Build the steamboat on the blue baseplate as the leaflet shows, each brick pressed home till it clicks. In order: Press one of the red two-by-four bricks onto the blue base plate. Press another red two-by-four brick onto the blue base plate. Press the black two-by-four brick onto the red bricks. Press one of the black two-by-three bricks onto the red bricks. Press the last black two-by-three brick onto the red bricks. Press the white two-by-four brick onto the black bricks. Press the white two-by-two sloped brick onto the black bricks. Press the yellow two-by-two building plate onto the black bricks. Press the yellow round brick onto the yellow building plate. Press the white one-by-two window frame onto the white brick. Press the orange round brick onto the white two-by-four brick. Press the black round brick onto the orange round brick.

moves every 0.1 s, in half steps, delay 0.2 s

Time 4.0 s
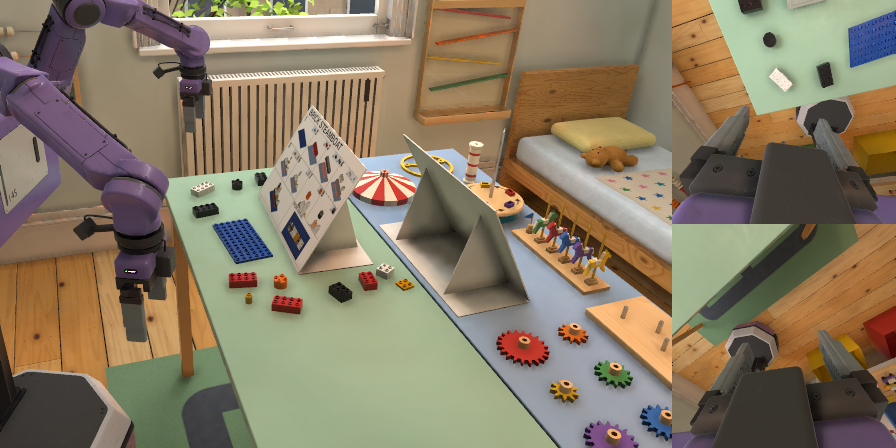C529 R436661457500600500494500400094e367580498 L414667675500600500494500400094e368577614

hold
L501500498
L506502494499504502500
L513506487501508503500
L524512477501514506500e508504502
L536518464504520509500e510504504
L549522448503528511500e512506507
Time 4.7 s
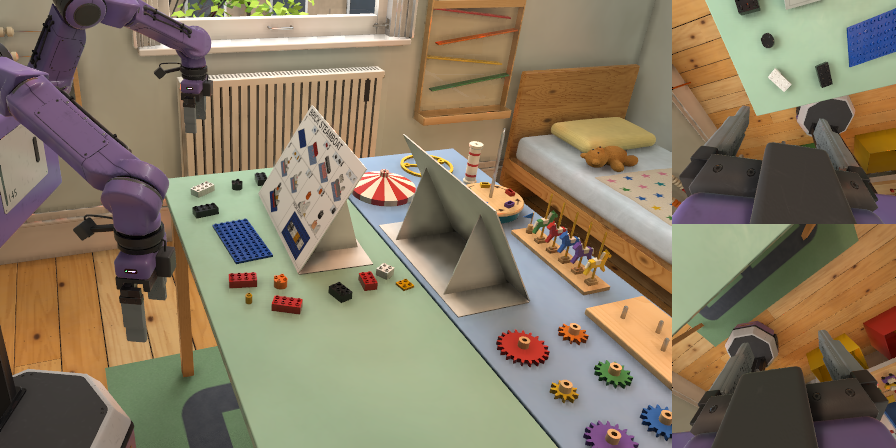C529 R436661457500600500494500400094e367580498 L415668674499600500492500400094e368577614

L562526430503534514500e516508508
L571528412503542514500e519510507
L580530392504546512500e522512506
L586532372504552509500e524512507
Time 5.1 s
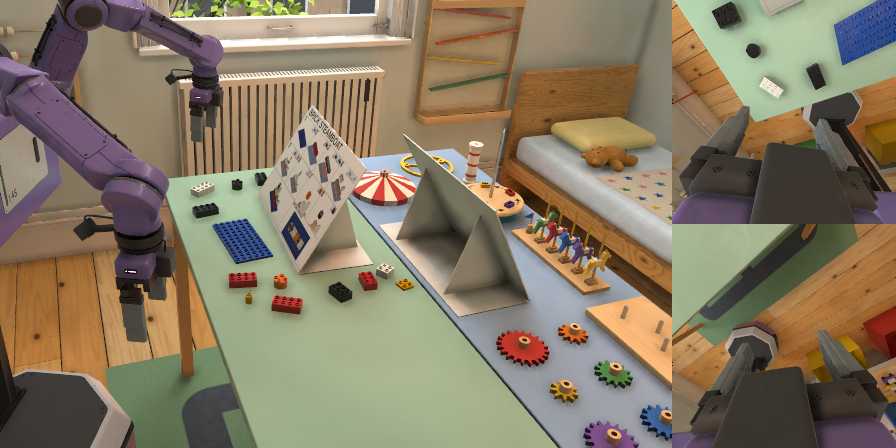C529 R436661457500600500494500400094e367580498 L423671666493600502478501402094e370578615

L589532348502556508500e525514508
L583530326499560506500e527516510
L572526302494560506500e529518511
L547522285490560508500e530518512
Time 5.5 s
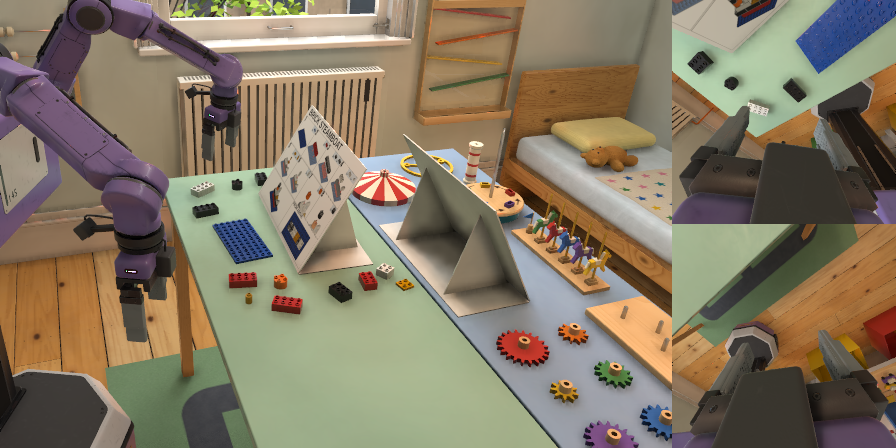C529 R436661457500600500494500400094e367580498 L436676647488599507453501412094e374580616

L516516271487558513500e531520514
L481508268486558519500e533522515
L449498274485556524500e534526516
L424486287489550526500e533526518
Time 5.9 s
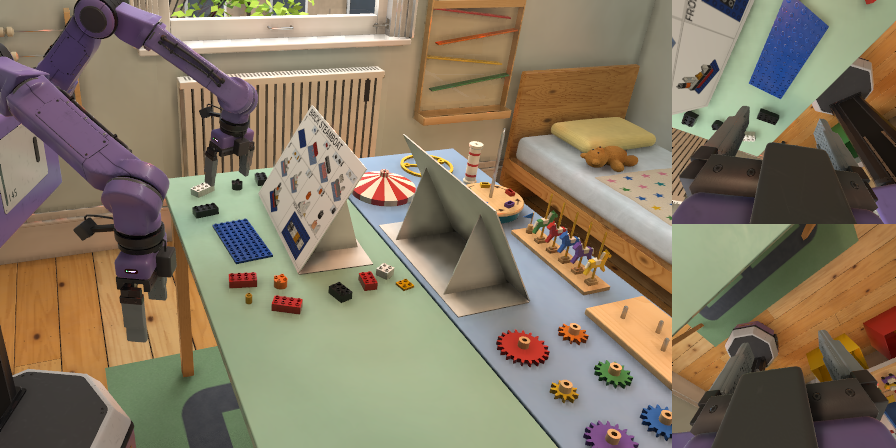C529 R436661457500600500494500400094e367580498 L443680615485599507428494431094e378583617

L408472305494542525500e533528518
L398460325498532518500e532526517
L396450345504518509500e530526516
L394444362509506501500e527524514
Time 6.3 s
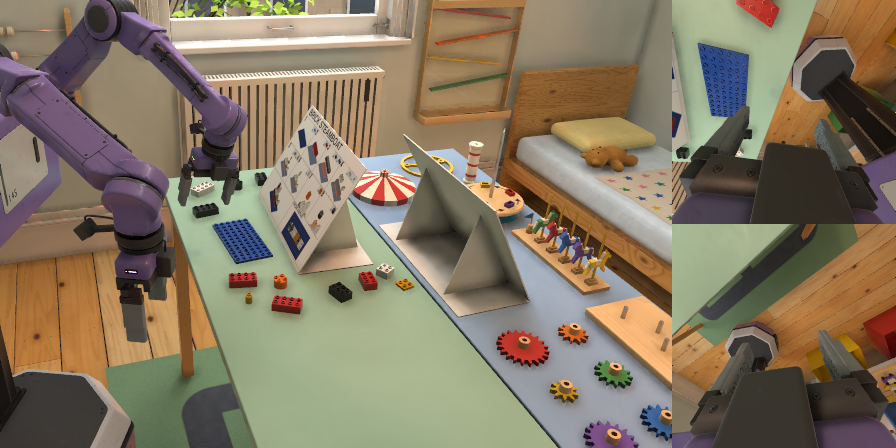C529 R436661457500600500494500400094e367580498 L433678583474596508414481452094e383587619

L401438378510494492500e526524511
L408434394509486485500e523522509
L418428408504478479500e520520510
L427426420500474477500e517518510
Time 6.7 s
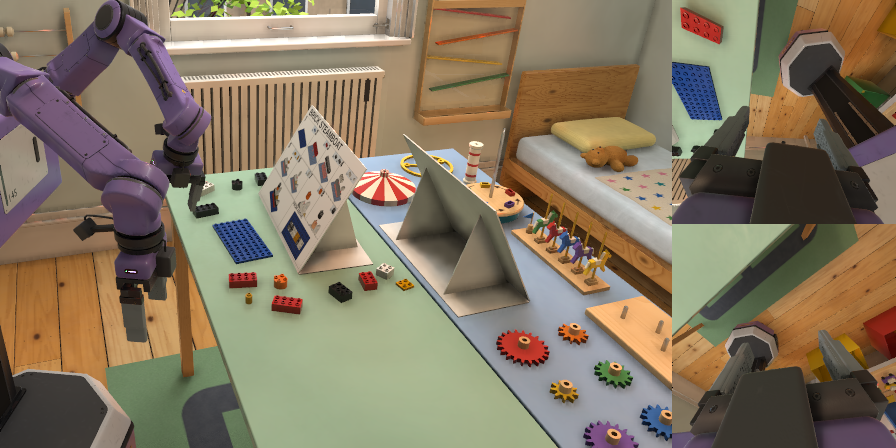C529 R436661457500600500494500400094e367580498 L418670562474596513412483455094e387590621

L438424429495472474500e515518509
L448424440492472474500e514516508
L458426451489472477500e512514507
L464430459488474478500e511512509
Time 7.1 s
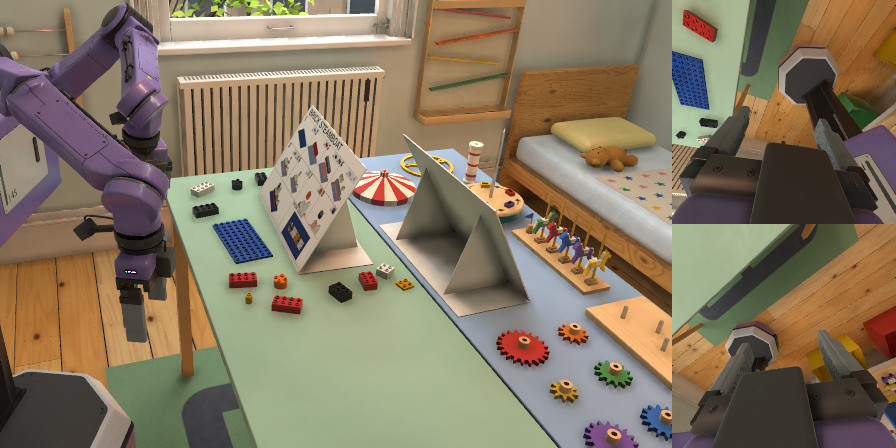C529 R436661457500600500494500400094e367580498 L407658549485598511417494444094e390593622

L472438469487476483500e509510508
L478446475488480485500e507508507
L485458482490484489500e506506506
L491470488493490493500e503504502
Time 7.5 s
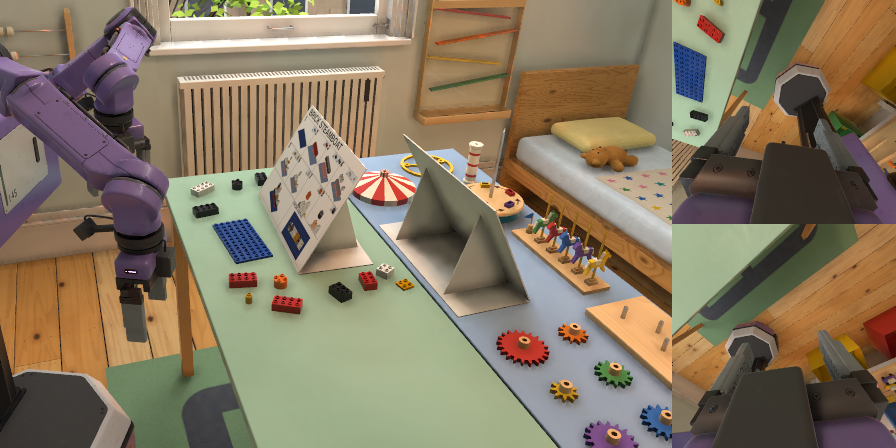C529 R436661457500600500494500400094e367580498 L401648543496600504425500433094e391595624

L494484494496494495500e503504502
Le502502501
hold
hold
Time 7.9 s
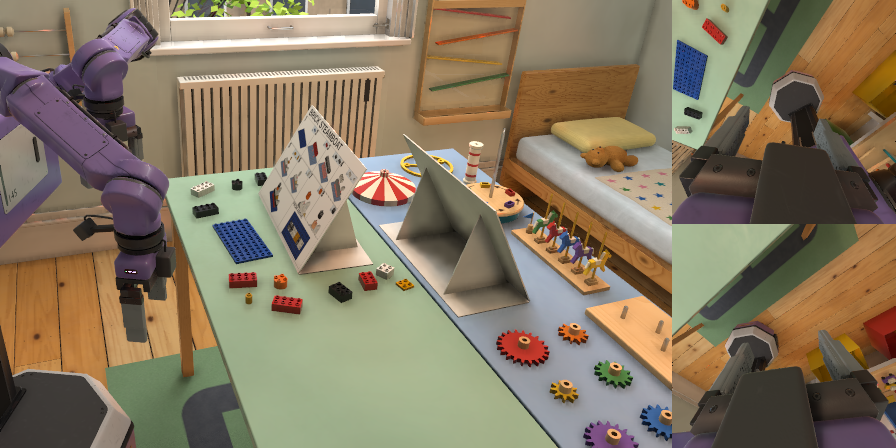C529 R436661457500600500494500400094e367580498 L400643541500600500429500429094e392595624

hold
R498502503
R494510513505498503500
R487522529511492509500e497500482
R478536552519486514500e496502465
R467548573527478521500e492504448
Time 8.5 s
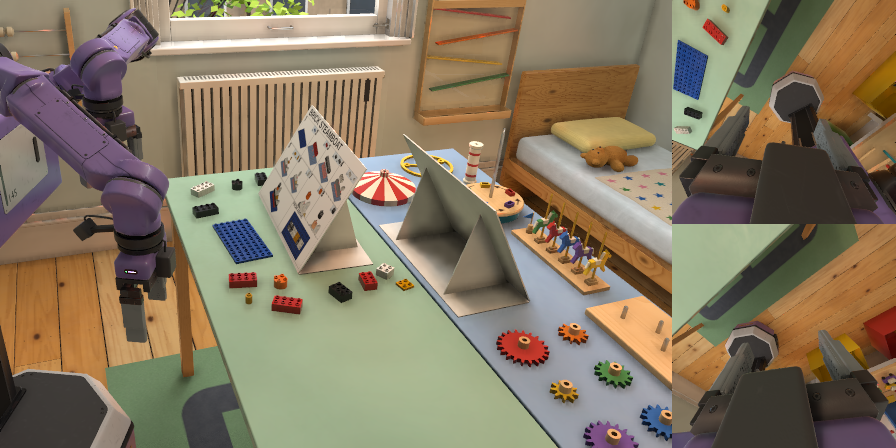C529 R436661457500600500494500400094e367580498 L400643541500600500430500429094e392596624

R456552598535470526500e489508434
R446548619541460530500e487512422
R436538635543450529500e484518411
R430522640544438527500e482524402
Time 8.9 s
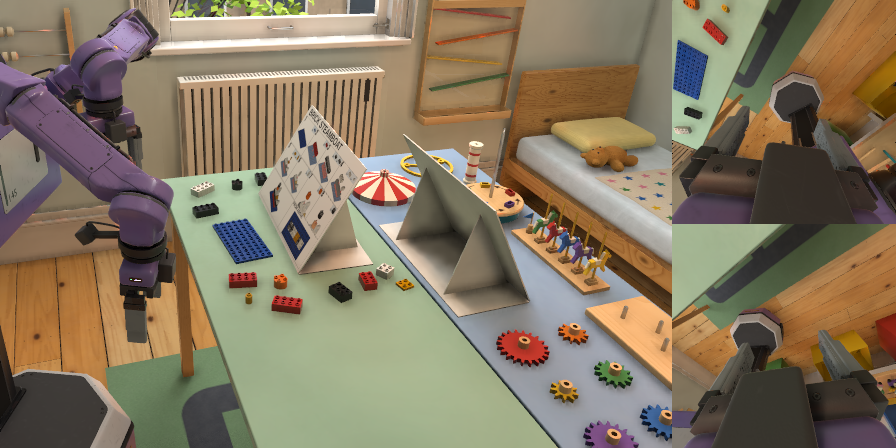C529 R431667467490599511503512401094e367580492 L400643541500600500430500429094e392596624

R427504638544426524500e482534395
R425488625541416518500e483546391
R431474605537408509500e484558389
R440464578533404497500e483568391
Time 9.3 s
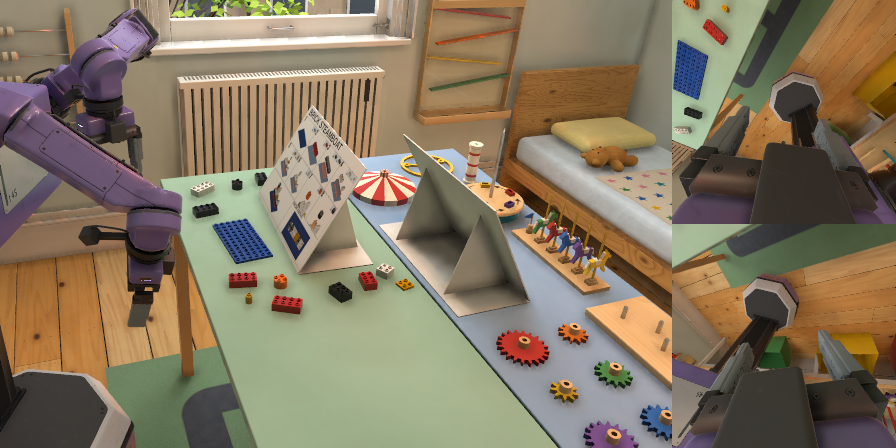C529 R421672487470591527527535410094e364583479 L400643541500600500430500429094e392596624

R455458550527402483500e482576395
R472456523521404473500e481582401
R490454496516412463500e478586409
R507452474508422456500e476586417
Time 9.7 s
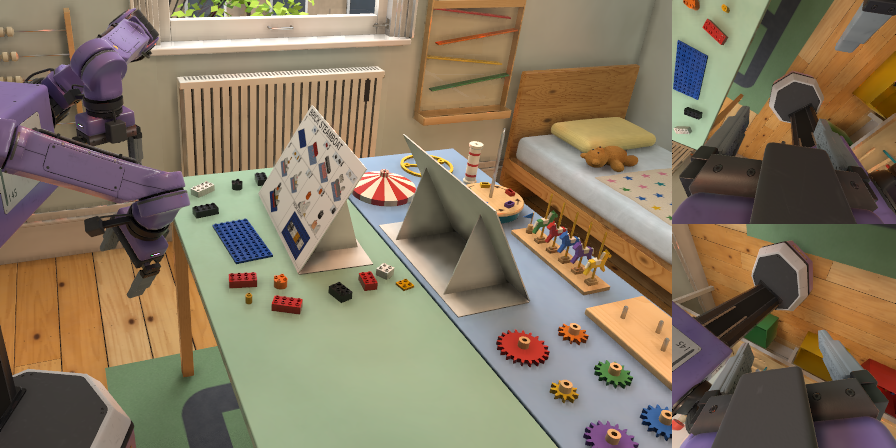C529 R412668501455586524564549441094e362592463 L400643541500600500430500429094e392596624

R520450456504434451500e471584426
R527448441498446450500e466576437
R529448433494458452500e465572446
R528448431491470454500e463560456
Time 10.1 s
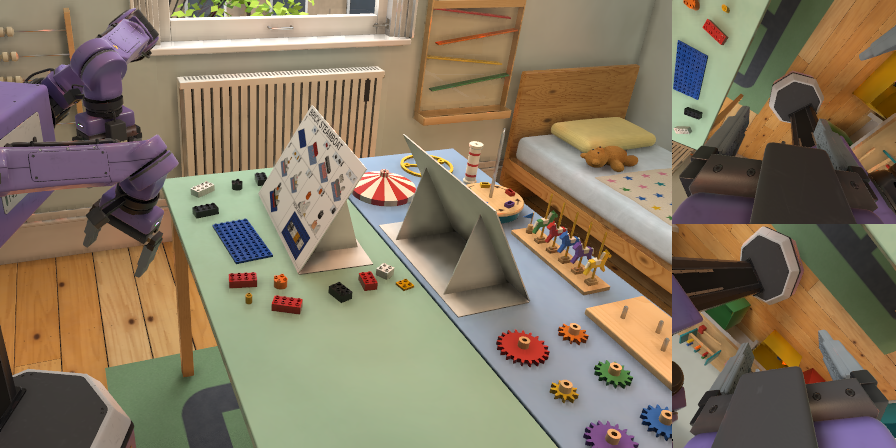C529 R411661499466593512591536479094e358605449 L400643541500600500430500429094e392595624

R525452433489480460500e466554463
R519460439490488466500
R513470452491492476500
R507480469493496484500
